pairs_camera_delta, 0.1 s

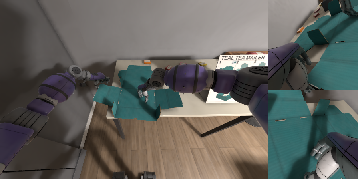R 59 59 599, 7 81 58, -50 -48 72, 44, tips 15 17 124, 21 77 125, 4 76 125, -12 77 122. L -225 -30 671, 9 58 81, -76 57 -32, 28, tips 16 -17 107, 16 -76 108, 6 -43 74, -10 -40 66. Base. Head 0 50. Camera 521, 0 -64 -76

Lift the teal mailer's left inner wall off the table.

R: position x=+2 y=+6 z=+4 rotation rx=-1.0 ry=+0.1 rz=-0.2 grip=+8 thumb thumb_x=+0 thumb_y=+0 thumb_z=+0 index index_x=+0 index_y=+0 index_z=+0 middle middle_x=+0 middle_y=+16 middle_z=+3 ring ring_x=+0 ring_y=+0 ring_z=+0 | L: position x=+15 y=-13 z=-16 rotation rx=-0.5 ry=+2.3 rz=-1.9 grip=-1 thumb thumb_x=+1 thumb_y=-1 thumb_z=-1 index index_x=+0 index_y=+0 index_z=+0 middle middle_x=+0 middle_y=+0 middle_z=+0 ring ring_x=+0 ring_y=+0 ring_z=-1 | base forward=+0 left=+0 turn_left=+0.0
